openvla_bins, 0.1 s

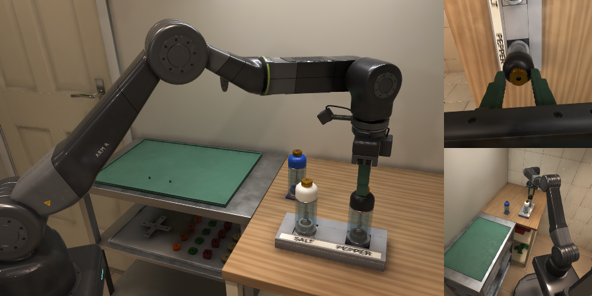R 298 77 792, 7 90 42, 40 -41 82, 34. Base. Camera 603, -7 -90 -43

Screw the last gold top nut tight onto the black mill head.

128 128 128 128 128 128 1 128 128 128
